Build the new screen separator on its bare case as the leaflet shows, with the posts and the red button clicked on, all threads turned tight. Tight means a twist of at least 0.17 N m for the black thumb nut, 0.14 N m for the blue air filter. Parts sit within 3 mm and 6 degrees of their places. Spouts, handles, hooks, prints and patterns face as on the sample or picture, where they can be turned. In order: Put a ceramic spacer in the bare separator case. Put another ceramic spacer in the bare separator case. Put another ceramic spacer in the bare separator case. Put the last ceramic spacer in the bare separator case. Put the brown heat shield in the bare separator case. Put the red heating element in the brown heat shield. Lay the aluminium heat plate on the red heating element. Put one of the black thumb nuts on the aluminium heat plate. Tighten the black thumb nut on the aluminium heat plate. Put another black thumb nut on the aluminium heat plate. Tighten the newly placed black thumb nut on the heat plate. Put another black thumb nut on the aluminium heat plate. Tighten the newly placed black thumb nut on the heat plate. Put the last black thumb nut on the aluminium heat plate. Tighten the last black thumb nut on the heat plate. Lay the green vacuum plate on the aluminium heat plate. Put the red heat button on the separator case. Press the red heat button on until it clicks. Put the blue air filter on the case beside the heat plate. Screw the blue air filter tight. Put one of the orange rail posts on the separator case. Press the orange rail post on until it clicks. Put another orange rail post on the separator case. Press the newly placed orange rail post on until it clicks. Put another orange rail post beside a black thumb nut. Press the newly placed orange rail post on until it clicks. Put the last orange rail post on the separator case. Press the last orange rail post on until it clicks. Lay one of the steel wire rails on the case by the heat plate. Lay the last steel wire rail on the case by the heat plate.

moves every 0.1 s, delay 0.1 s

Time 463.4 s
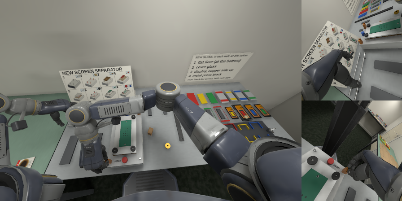C551 R453625264500600500517500402002t515538624i523556625m506556624r490540565l478539559e518576311 L403615310500600500431500428086t515504625i523403626m507403625r490460566l478461560e389606231 E494552

R501507499
R501508500
R501510500i501500501
R501512500
R501514501
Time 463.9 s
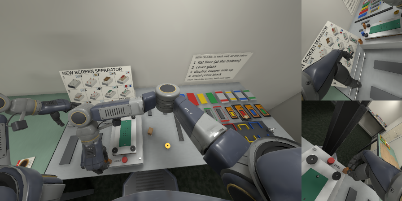C551 R453628264499600500517500402005t515537624i523557625m506557625r490540566l478539560e517578311 L403615310500600500431500428086t515504625i523403626m507403625r490460566l478461560e389607231 E494552

Rm500500501
Rt499499501i499496499
R501512500
Ri499495498m500497499
R501511500i499494498m500496499
R501508500t498498501i498493498
R501503500m500496498
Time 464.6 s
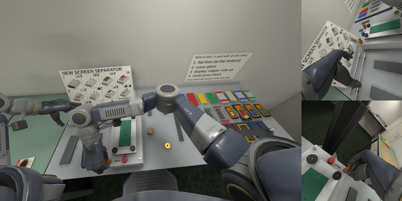C551 R452628264499600500517500401007t516537624i525560626m507559626r490540566l478539560e517578311 L403615310500600500431500428086t515504625i523403626m507403625r490460566l478461560e389607231 E494552

R501497500i498493498m499495498
R501491500i499492498e498493501
R501489501i499493497
R501490500i500497499m500498499
R502494499t501501500i501503501m500502500
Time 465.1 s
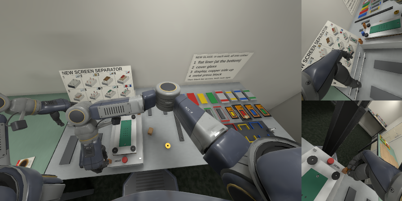C551 R453625265500600500517500401002t514536625i523552624m506554625r490540566l478539560e518576311 L403615310500600500431500428086t515504625i523403626m507403625r490460566l478461560e389606231 E494552

Ri501505502
R501499499
hold
Rt500497500i500504500m501504501
R501500499t500489500i500512500m501512501
R501501499
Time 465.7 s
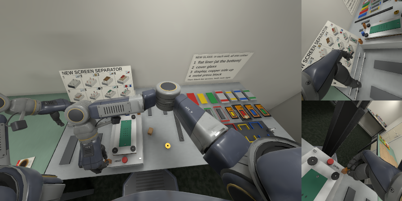C551 R453624264500600500517500402006t515536625i524557626m506557625r490540566l478539560e518575311 L403615310500600500431500428086t515504625i523403626m507403625r490460566l478461560e389606231 E494552

hold
R501501499
R501501499
R501502499
R501504499
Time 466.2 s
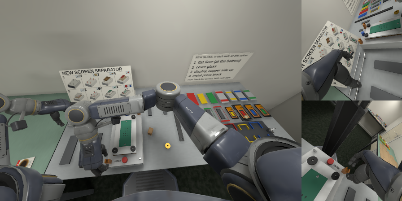C551 R453624264500600500517500402027t515526625i524568626m507568626r490540566l478539560e518575311 L403615310500600500431500428086t515504625i523403626m507403625r490460566l478461560e389606231 E494552

R501506499
R501509498
R502510498
R502509499
R501507499
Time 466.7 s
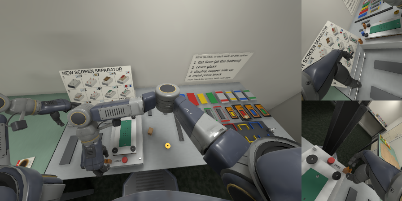C551 R453628264500600500517500402027t515526625i524568626m507568626r490540566l478539560e518578311 L403615310500600500431500428086t515504625i523403626m507403625r490460566l478461560e389606231 E494552

hold
hold
hold
Rt500507500i500494500m499494500
hold
Rt500507500i500494500m500494500
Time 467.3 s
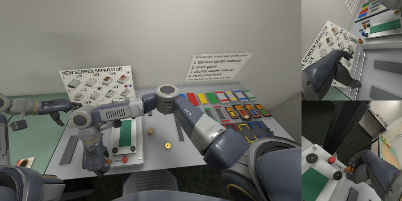C551 R453630264500600500517500402025t515527625i524567626m507567626r490540566l478539560e518579310 L403615310500600500431500428086t515504625i523403626m507403625r490460566l478461560e389606231 E494552

Rt500506500i500494500m500494500
Rt500501499i500494499m500494499
Rt500504498i500498499m500499499
Rt501506498i499499499m500500499r500500498l501500498
Rr500500497
